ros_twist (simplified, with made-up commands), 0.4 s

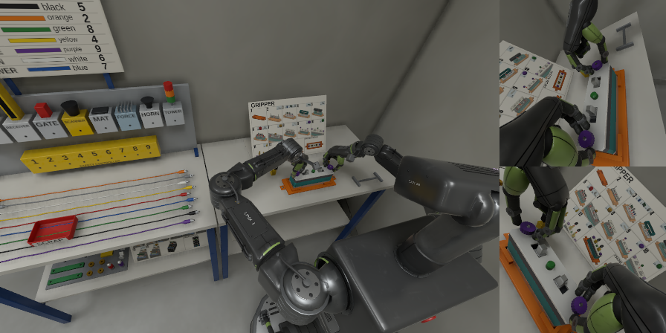R 518 -221 94, -1 0 -100, 92 39 -1, 27, tips 15 25 125, 24 68 126, 6 67 125, -10 39 62, -21 40 57. L 519 -48 95, 0 2 -100, -55 83 1, 27, tips 14 -26 125, 23 -67 125, 6 -68 125, -10 -39 62, -22 -40 55. Base. Camera -40 387 815, 65 -24 -72, -29 -96 7

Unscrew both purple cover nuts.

right_twist: {linear: {x: -0.001, y: 0.002, z: 0.001}, angular: {x: -0.02, y: -0.01, z: -1.59}}
right_gripper: {position: 0.006}
right_thumb: {thumb_x: 0.000, thumb_y: 0.018, thumb_z: 0.000}
right_index: {index_x: -0.002, index_y: -0.022, index_z: -0.002}
right_middle: {middle_x: -0.002, middle_y: -0.013, middle_z: 0.001}
right_ring: {ring_x: 0.000, ring_y: 0.003, ring_z: 0.010}
right_little: {little_x: -0.001, little_y: -0.002, little_z: 0.006}
left_twist: {linear: {x: -0.002, y: 0.000, z: 0.001}, angular: {x: 0.00, y: 0.02, z: -1.58}}
left_gripper: {position: 0.007}
left_thumb: {thumb_x: 0.000, thumb_y: -0.017, thumb_z: 0.000}
left_index: {index_x: 0.000, index_y: 0.010, index_z: 0.000}
left_middle: {middle_x: 0.000, middle_y: 0.017, middle_z: 0.000}
left_ring: {ring_x: 0.000, ring_y: -0.004, ring_z: 0.008}
left_little: {little_x: 0.000, little_y: -0.001, little_z: 0.006}
cmd_vel: {linear: {x: 0.000, y: 0.000}, angular: {z: 0.000}}
